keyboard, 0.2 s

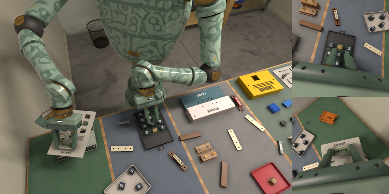R -290 619 213, -6 80 -59, -100 0 10, 52. L 28 665 339, 18 82 -54, -95 0 -32, 27. Base. Camera 738, 0 83 56, 100 0 0

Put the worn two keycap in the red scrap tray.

R> x10 L> d1 f2 s3
